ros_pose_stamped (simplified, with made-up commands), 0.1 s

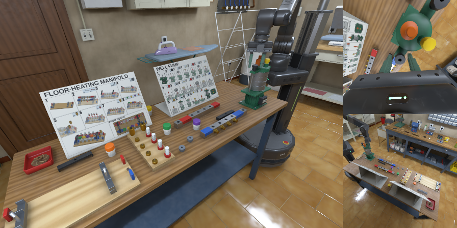R 506 310 1038, 0 0 -100, -85 52 0, 43. Base. Camera 1131 1086 1297, -16 -84 -52, -98 21 -4
pose: {position: {x: 0.5059, y: 0.3097, z: 1.0381}, orientation: {x: 0.487, y: -0.873, z: 0.000, w: 0.001}}
gripper: {position: 0.0429}
base: {forward: 0.0000, left: 0.0000, turn_left: 0.000}

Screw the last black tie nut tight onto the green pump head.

pose: {position: {x: 0.5063, y: 0.3096, z: 1.0382}, orientation: {x: 0.665, y: -0.747, z: 0.001, w: 0.001}}
base: {forward: 0.0001, left: 0.0000, turn_left: 0.000}
